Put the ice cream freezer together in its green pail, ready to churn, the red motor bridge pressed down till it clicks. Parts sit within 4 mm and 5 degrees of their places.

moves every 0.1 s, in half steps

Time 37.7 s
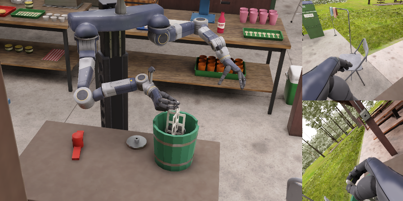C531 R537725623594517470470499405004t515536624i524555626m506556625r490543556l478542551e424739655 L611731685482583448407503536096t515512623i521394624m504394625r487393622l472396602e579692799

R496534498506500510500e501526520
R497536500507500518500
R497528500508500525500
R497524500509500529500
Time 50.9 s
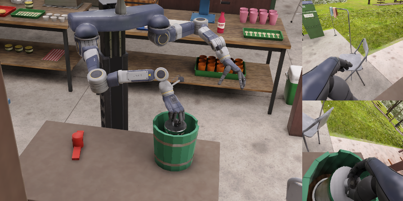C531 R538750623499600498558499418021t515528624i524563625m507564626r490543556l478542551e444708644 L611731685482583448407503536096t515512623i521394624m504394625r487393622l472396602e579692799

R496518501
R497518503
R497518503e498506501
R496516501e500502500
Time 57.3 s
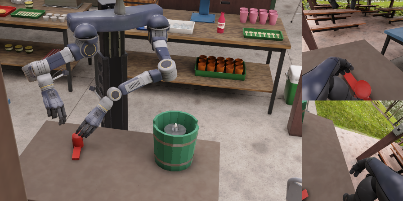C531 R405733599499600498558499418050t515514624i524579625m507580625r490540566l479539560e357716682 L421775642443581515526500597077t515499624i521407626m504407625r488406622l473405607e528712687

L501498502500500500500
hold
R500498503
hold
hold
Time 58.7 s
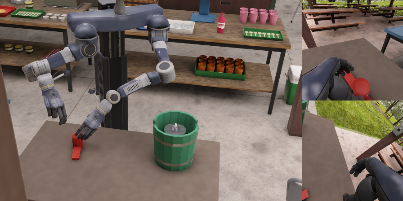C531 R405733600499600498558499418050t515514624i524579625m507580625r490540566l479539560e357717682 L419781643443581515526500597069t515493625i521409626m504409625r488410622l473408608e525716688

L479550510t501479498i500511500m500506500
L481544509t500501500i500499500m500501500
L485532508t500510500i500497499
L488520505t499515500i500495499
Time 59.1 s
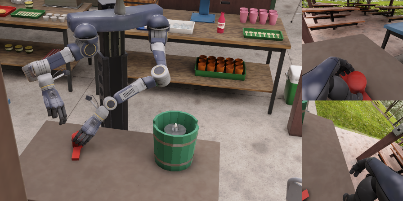C531 R405733600499600498558499418050t515514624i524579625m507580625r490540566l479539560e357717682 L415791644443581515526500597064t515490625i521411626m504411625r488410622l473408608e519722690

L493510504t500507499
Lt500502500
hold
Lt500499500
Lt500496500i500505500m500504500r500504500l500506501
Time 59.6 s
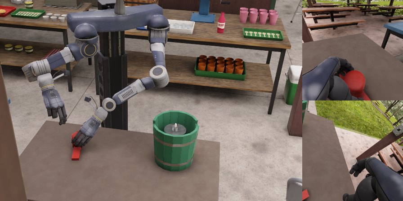C531 R405733600499600498558499418050t515514624i524579625m507580625r490540566l479539560e357717682 L414792644443581515526500597071t515497625i521410625m504411625r488410622l473408608e518723690

Lt500489500i500512500m500512500r500512500l500515501
Lt500488500i500512500m500512500r500512500l500514501
Lt500489500i500512500m500512500r500512500l500511500
Lt500490500i500499500m500499500r500512500l500504500
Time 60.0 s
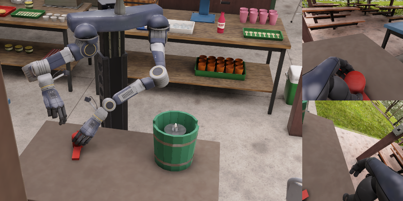C531 R405733600499600498558499418050t515514624i524579625m507580625r490540566l479539560e357717682 L414792644443581515526500597051t515487625i521421626m504421626r488423622l473424609e518723690

Lt501491499i500504499m500502499r500503500l500500499
Lt502469493i499515497m500508498l500498500
Lt504453482i499528493m500516495
Lt505450479i499531492m500517495
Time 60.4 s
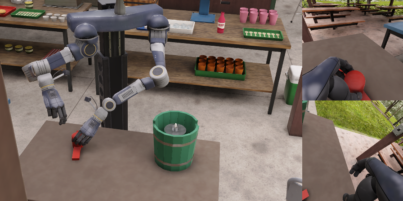C531 R405733600499600498558499418050t515514624i524579625m507580625r490540566l479539560e357717682 L414792645443581515526500597048t515483624i521420625m504420625r488426622l472424609e518724690

Lt506449477i499534490m501521494r500501500l500502500
Li499535490r500504500l500504500
Li500535490
Lm501522494
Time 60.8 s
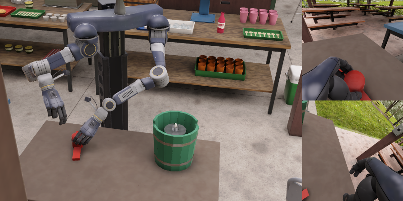C531 R405733600499600498558499418050t515514624i524579625m507580625r490540566l479539560e357717682 L414792644443581515526500597047t515482624i520420625m503421625r487428622l472427609e518724690

L501494504r500508498
L501476504
L504452502
L523430499500492500500
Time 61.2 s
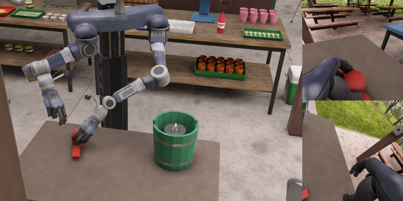C531 R405733599499600498558499418050t515514624i524579625m507580625r490540566l479539560e357717682 L414788644443581515526500597047t516483624i521421625m504422625r487430621l472428609e520721689

L544416499500482500500t505448476m501520494r501505499
L558414497500474500500
L565418496500472500500
L568420493500470500500
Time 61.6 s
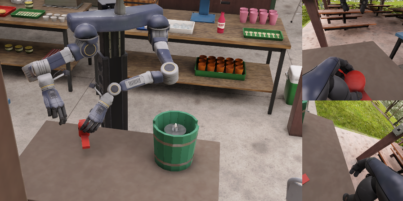C531 R405733600499600498558499418050t515514624i524579625m507580625r490540566l479539560e357717682 L426770643442581505508500600047t516483624i522421625m504421625r487430621l472428609e533717690

L568420493500470500500
L568420493498470501500
L568422493500470500500
L570422495500468500500e532474506
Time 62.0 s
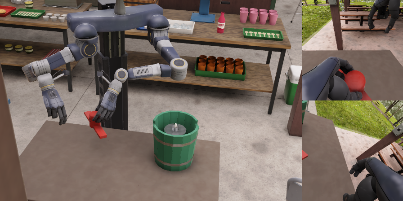C531 R405733600499600498558499418050t515514624i524579625m507580625r490540566l479539560e357717682 L441753640442581491485500599047t516483624i522421625m504421625r487430621l472428609e543711691

L571422493500468500500
L576428492500468500500
L580434491500468500500
L584442490500468500500
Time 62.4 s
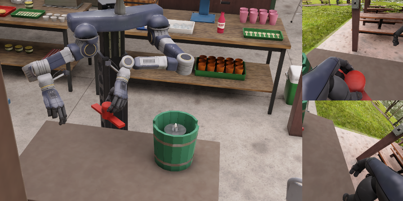C531 R405733600499600498558499418050t515514624i524579625m507580625r490540566l479539560e357717682 L458738637446581477461500592047t516483624i522421625m504421625r487430621l472428609e550705693

L589452489500468500500r501504499
L594462489500466500500
L597470490500466500500
L597480490500468500500e535498525
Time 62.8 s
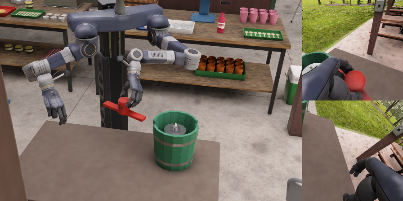C531 R405733600499600498558499418050t515514624i524579625m507580625r490540566l479539560e357717682 L478730634454581464438500579047t516483624i522421625m504421625r487430621l472428609e559700698

L599488488500470500500
L599494488500470500500
L599496488499470498500
L600498487499470498500
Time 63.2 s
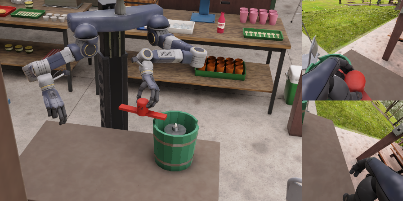C531 R405733600499600498558499418050t515514624i524579625m507580625r490540566l479539560e357717682 L501729630464581454422500562047t516483624i522421625m504421625r487430621l472428609e567700705

L599498485500468500500
L599498488500468500500e521508524
L599498488500470500500
L593502488500472500500
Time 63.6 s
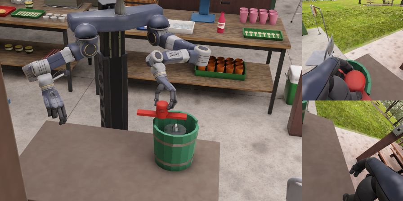C531 R405733600499600498558499418050t515514624i524579625m507580625r490540566l479539560e357717682 L523729626475581447409500542047t516483624i522421625m504421625r487430621l472428609e573701711

L584508490499474498500
L559516494499482498500
L531522499500490500500
L513514502
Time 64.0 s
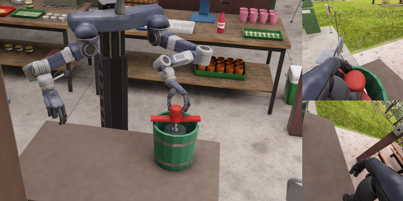C531 R405733600499600498558499418050t515514624i524579625m507580625r490540566l479539560e357717682 L537733623484581444404500529047t516483624i522421625m504421626r487430621l472428609e575703714

hold
hold
hold
hold
L498506504
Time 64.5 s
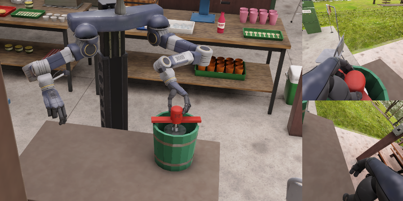C531 R405733600499600498558499418050t515514624i524579625m507580625r490540566l479539560e357717682 L537734623484581444404500528047t516483624i522421625m504421626r487430621l472428609e575703714

L498514507502502499500t504448476
L498514507
L500512506
L501512504
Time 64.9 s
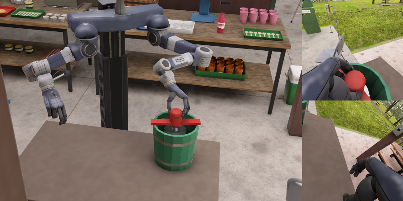C531 R405733600499600498558499418050t515514624i524579625m507580625r490540566l479539560e357717682 L537738624484582445404501529047t515483624i522421625m504421626r487430621l472428609e575704714

L501512504r501506499
L503512503
L501512504
L501506504r501503499
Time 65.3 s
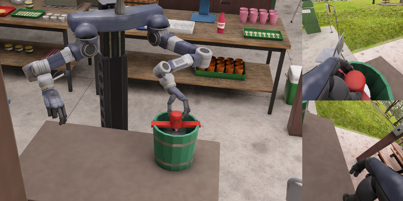C531 R405733600499600498558499418050t515514624i524579625m507580625r490540566l479539560e357717682 L537741624484582445404501529047t515483624i522421625m504421626r487430622l472428609e575706715

hold
Lr501505499
hold
L498500504
L498510504
L498518504500502500500
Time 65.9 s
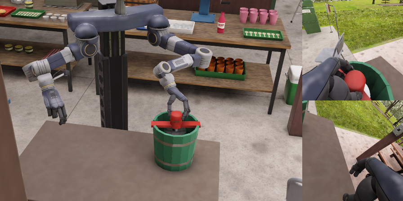C531 R405733600499600498558499418050t515514624i524579625m507580625r490540566l479539560e357717682 L537741624484582444404501529047t516483624i522421625m504421626r488430621l472428609e575706715

L498528504
L498536504
L500544503t505448476i498533491m500519495r500507498
L498550501
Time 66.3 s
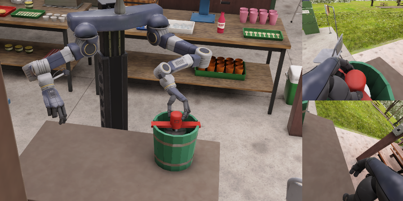C531 R405733600499600498558499418050t515514624i524579625m507580625r490540566l479539560e357717682 L537742624484580443405502531047t519483624i524421625m506421625r487431621l472428609e576707716

L497550503e492512494
Le496506495
Lr501504499
L499544498
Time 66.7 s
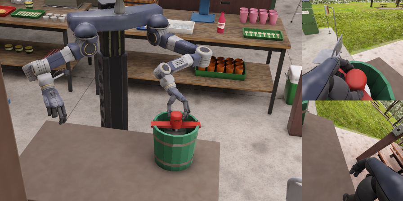C531 R405733600499600498558499418050t515514624i524579625m507580625r490540566l479539560e357717682 L537742624484580442405503531046t521482624i525420625m506421625r487432621l472428609e576706716

L499530498e495494491
L499516498e496484490
L499502498
L497492500
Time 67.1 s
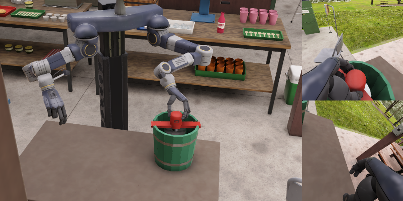C531 R405733599499600498558499418050t515514624i524579625m507580625r490540566l479539560e357717681 L537742624483582445405501531046t518482624i524420626m505421626r487431621l472428609e576703715

L498490501
hold
hold
hold
L498496501t504459486i497526494m500516496
